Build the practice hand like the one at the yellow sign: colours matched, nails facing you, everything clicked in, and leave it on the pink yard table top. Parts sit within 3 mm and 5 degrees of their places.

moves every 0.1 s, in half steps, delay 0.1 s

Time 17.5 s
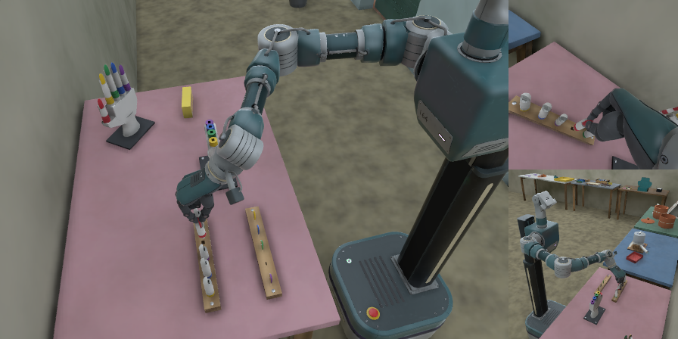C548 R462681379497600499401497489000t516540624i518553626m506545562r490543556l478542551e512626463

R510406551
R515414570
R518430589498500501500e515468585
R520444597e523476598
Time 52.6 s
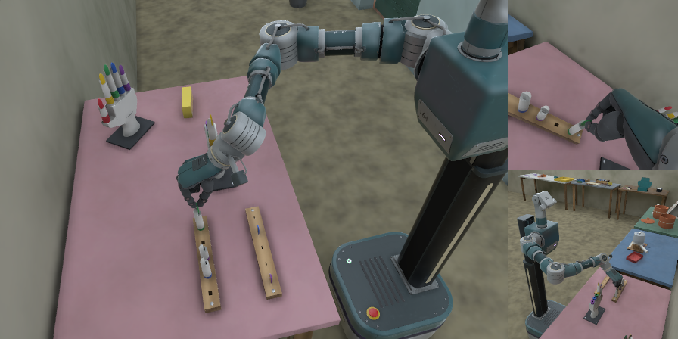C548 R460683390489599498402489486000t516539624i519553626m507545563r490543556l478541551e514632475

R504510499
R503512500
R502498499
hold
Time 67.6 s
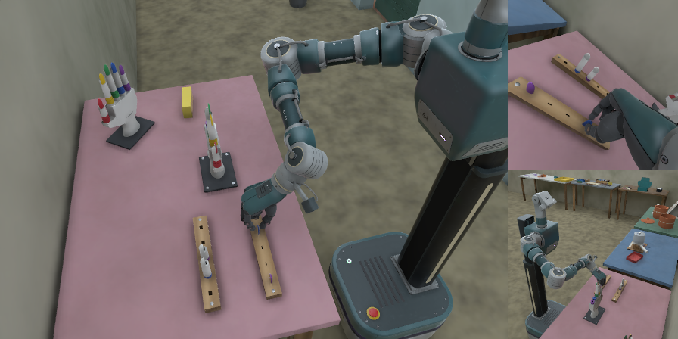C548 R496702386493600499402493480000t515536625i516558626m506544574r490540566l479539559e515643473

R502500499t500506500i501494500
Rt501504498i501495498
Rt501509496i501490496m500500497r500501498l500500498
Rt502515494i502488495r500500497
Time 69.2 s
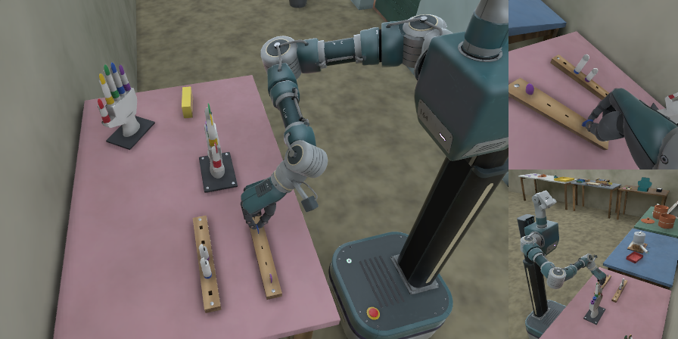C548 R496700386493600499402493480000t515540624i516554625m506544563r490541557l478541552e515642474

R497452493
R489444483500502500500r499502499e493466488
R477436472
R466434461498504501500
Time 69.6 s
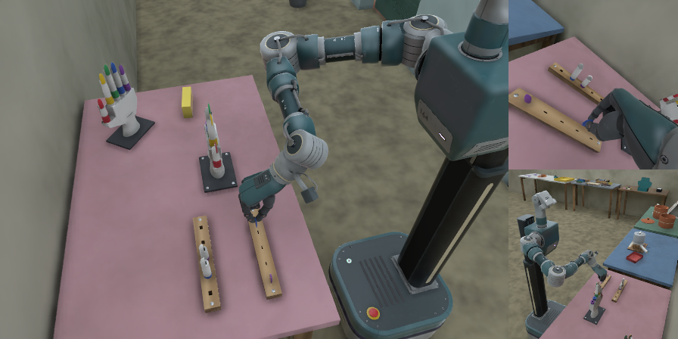C548 R494691385493600499402493480000t515540624i516554625m506545562r490542556l478541551e514637473

R457438450498504501500
R451444442500504500500
R447450438498504501500
R444458434498504501500e500472436
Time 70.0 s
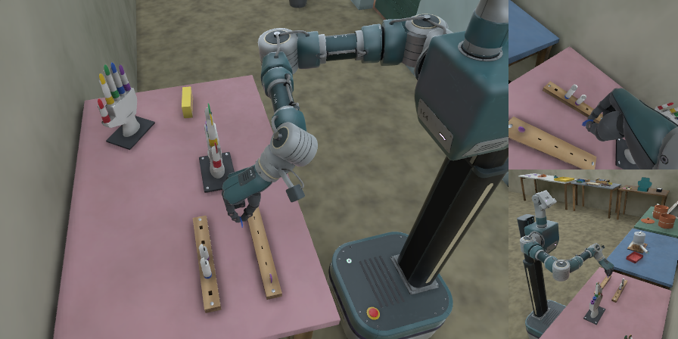C548 R486679375493600498402493483000t515540624i516554625m506545562r490543556l478542551e513631464

R441468434498504501500
R444484437498504501500
R454510447498504501500
R470530463
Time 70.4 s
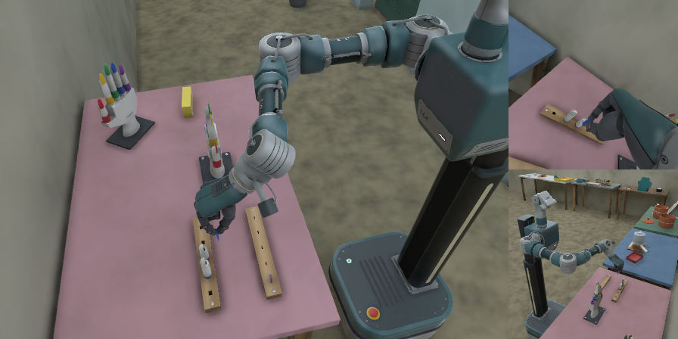C548 R473672363493600498401493486000t515540624i516554625m506545562r490543556l478542551e513627450

R485538481500502503500
R495536494
R502528499
R503520500
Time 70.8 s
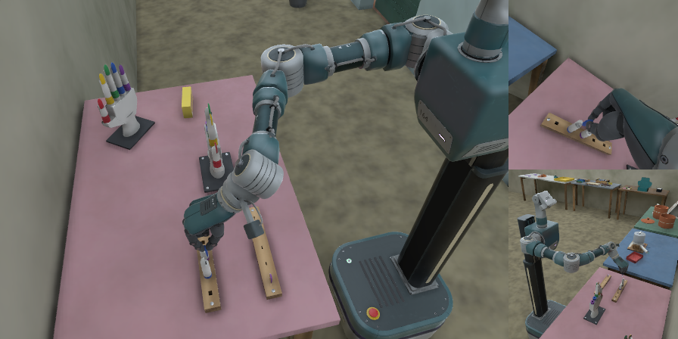C548 R469679358492600498401492487000t515540624i516554625m506545562r490543556l478542551e514631444

R504512499
R503508500
hold
hold
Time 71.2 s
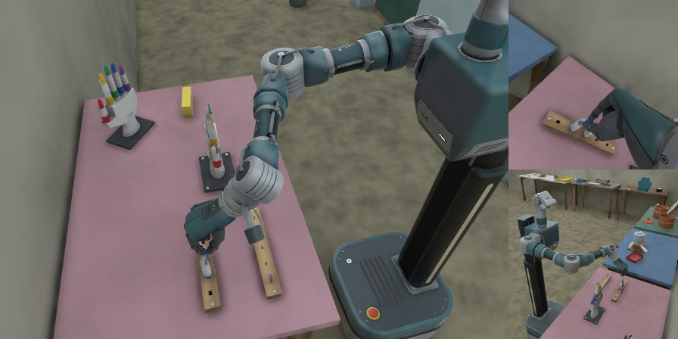C548 R469682358492600498401492487000t515540624i516554625m506545562r490543556l478542551e515633444

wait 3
R500500497
R497504497500502503500
R496506495501502504500
R498508494501502504500
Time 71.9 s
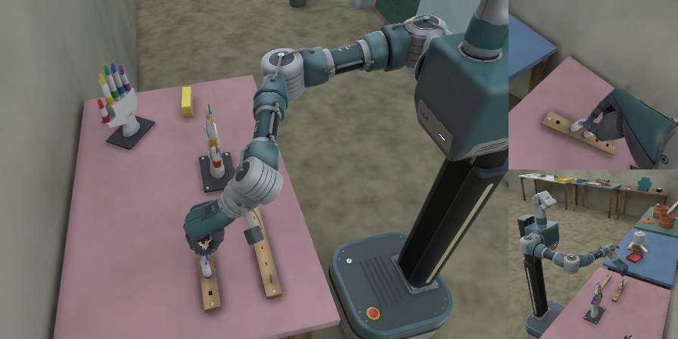C548 R468683358491600498401491488000t515540624i516554625m506545562r490543556l478542551e515633444

R499508496501500504500
R499510498
R500512500
R503512500
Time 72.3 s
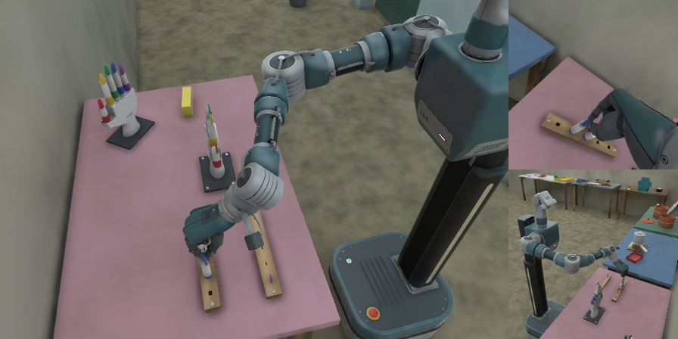C548 R467684357489599498401489488000t515540624i516554625m506545562r490543556l478542551e515634443

R504512499
R503508500e500498497
Rt503511496
hold
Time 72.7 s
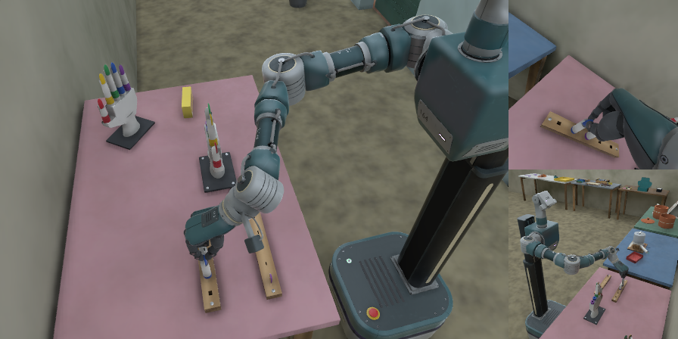C548 R467687357489599498401488488000t515540624i516554625m506545562r490543556l478542551e515635443

hold
hold
R503502500
R503508500
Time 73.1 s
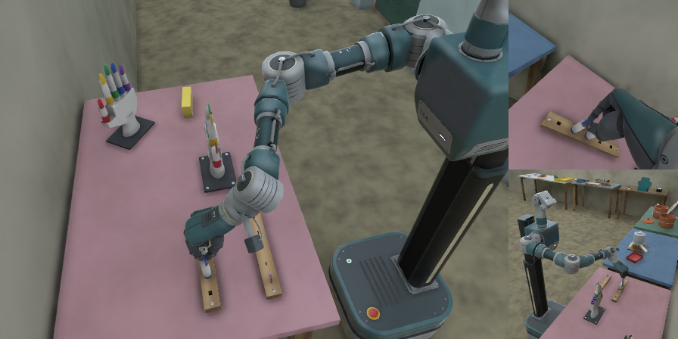C548 R467687357489599498401488488000t515540624i516554625m506545562r490543556l478542551e515634443

R503516497
R503520497
R502522499
R503520500
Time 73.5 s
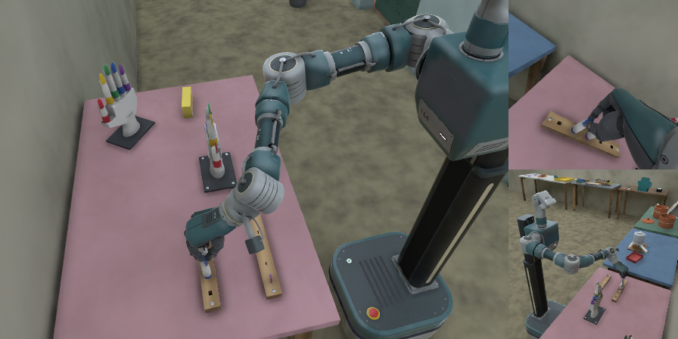C548 R467687357488599498401488488000t515540624i516554625m506545562r490543556l478542551e515635442

R503518500
R503508500
R503498500
R503496500
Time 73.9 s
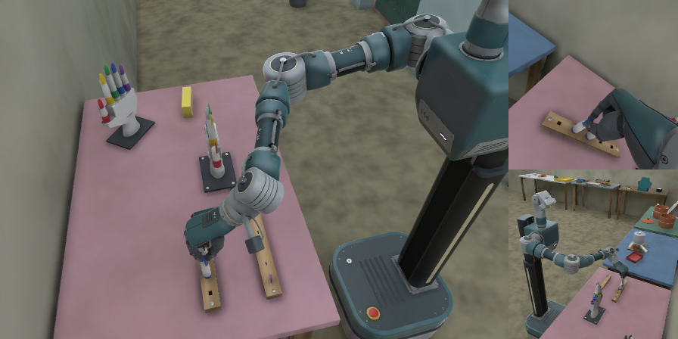C548 R467687357488599498401488488000t515540624i516554625m506545562r490543556l478542551e515635442

hold
hold
R504492499
R504484499
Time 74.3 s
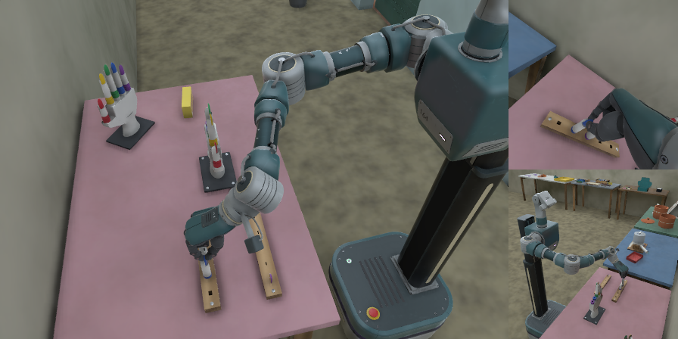C548 R467687357489599498401489488000t515540624i516554625m506545562r490543556l478542551e515635443

R502470499
R500462500
R500448503
R498436510e496466511
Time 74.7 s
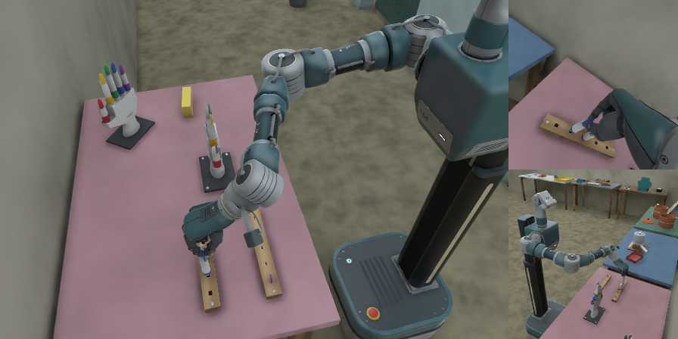C548 R467681357489599498401489488000t515540624i516554625m506545562r490543556l478542551e515633443

R489424527e493458526
R480420545e490458542
R471424562
R467428573
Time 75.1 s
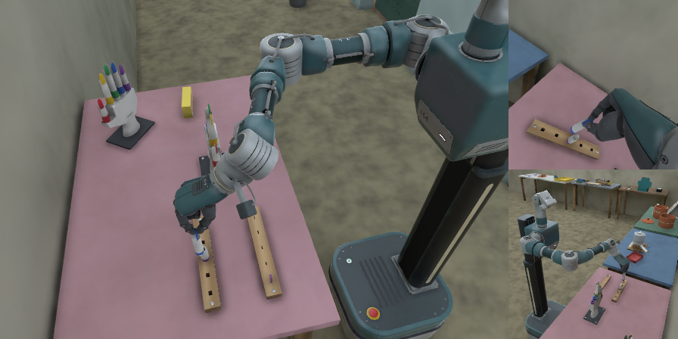C548 R464666364489599498401488488000t515540624i516554625m506545562r490543556l478542551e514625448

R464438583498500501500
R465442587e498478574
R465448590e503474577
R466452592
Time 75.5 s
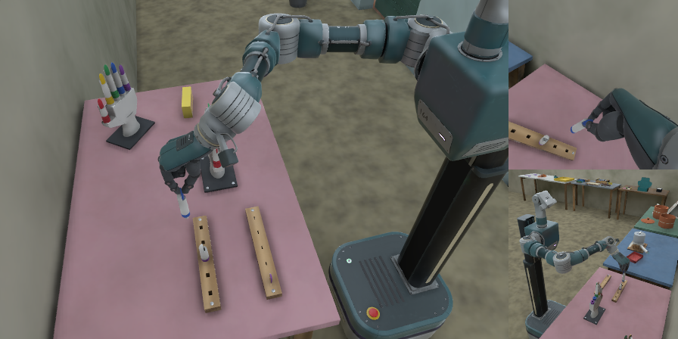C548 R457654381488599497401488488000t515540624i516554625m506545562r490543556l478542551e513620462

R469456595
R470460596
R475462600
R479464602500500500500e519492575
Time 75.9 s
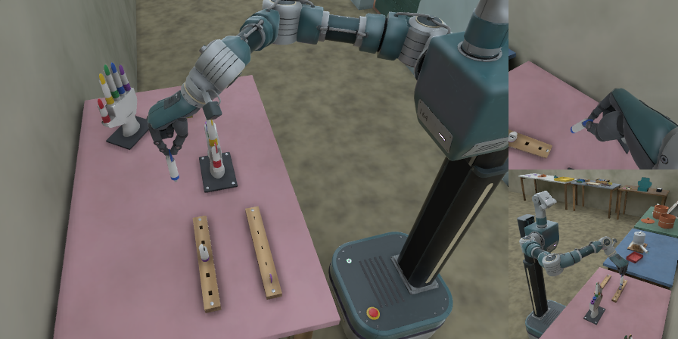C548 R450645401488599497401488488000t515540624i516554625m506545562r490543556l478542551e514616478

R486468604e525492578
R494470603e528494575
R505476604500500500500e533502579
R518480604e541508585
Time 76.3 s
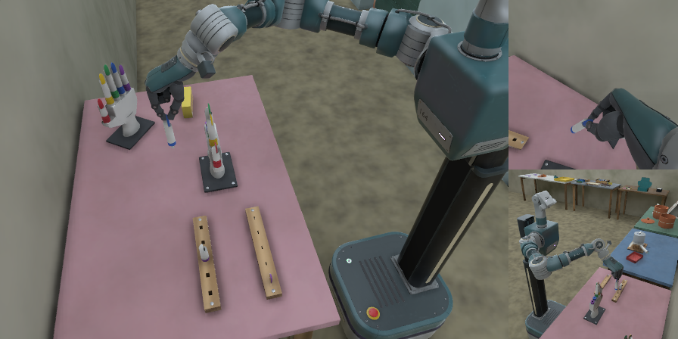C548 R447639422488599497401488488000t515540624i516554625m506545562r490543556l478542551e519615493

R538492598e547508586
R558500587500500500500
R567508564
R568512540
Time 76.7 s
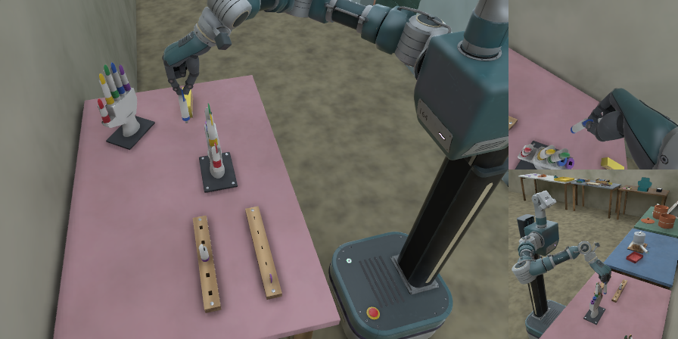C548 R455638441488599496401488488000t515540624i516554625m506545562r490543556l478542551e529616511

R556514519
R543512509
R525514503
R513516500
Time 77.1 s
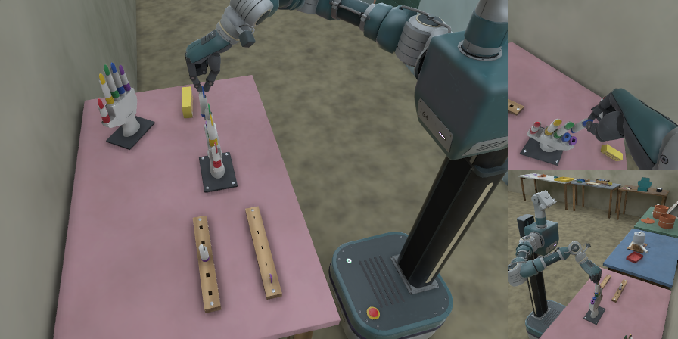C548 R466641446488599496401488488000t515540624i516554625m506545562r490543556l478542551e535618519

R506516498
R503512497t501511497i502487495
R503508497
R503506497
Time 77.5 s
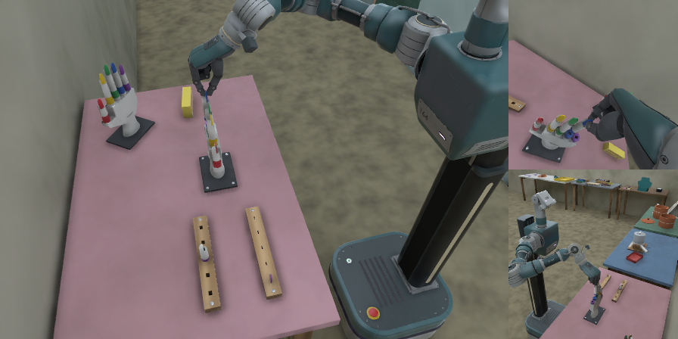C548 R466644446489599496401488488000t515540624i516553625m506545562r490543556l478542551e536619520

R504506499
R502504499
R502504499
hold
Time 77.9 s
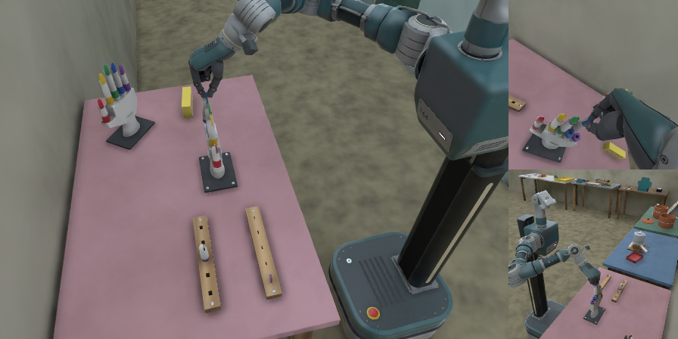C548 R466645446488599496401488488000t515540624i516553625m506545562r490543556l478542551e537620521

hold
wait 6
R503502497502498496500
R503506497506496488500t502512495i502488495
R502508499509496485500
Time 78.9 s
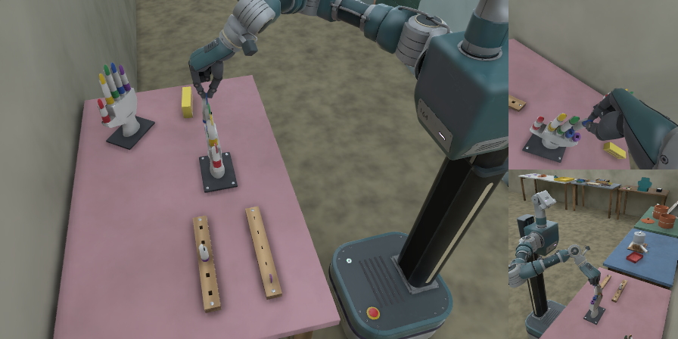C548 R466646446489599496401489488000t515540624i516553625m506545562r490543556l478542551e536620520

R500510497
R503510497
R504512499
R504510499
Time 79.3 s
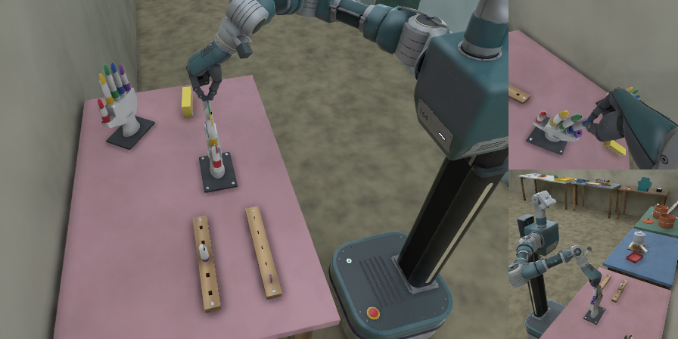C548 R466648446496600500401496486000t515539624i516553625m506545562r490543556l478542551e535620519

R502512499
R502510499
R502512499
R503510497
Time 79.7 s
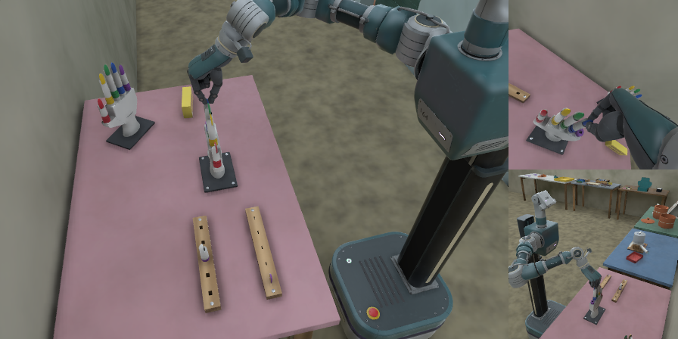C548 R466650446496600500401496486000t515539624i516553625m506545562r490543556l478542551e535621519

hold
R502498499
hold
hold
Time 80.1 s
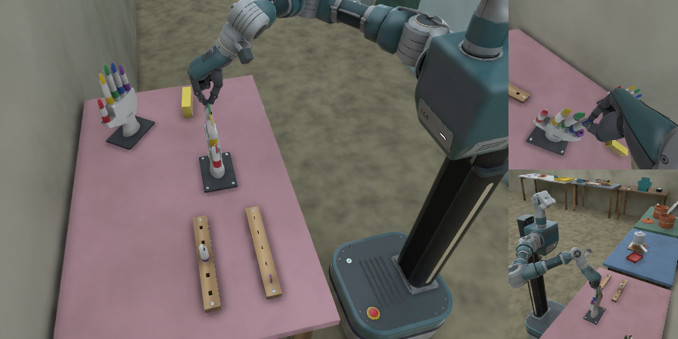C548 R467651446496600500401496486000t515539624i516553625m506545562r490543556l478542551e535621519

hold
hold
hold
R504502499
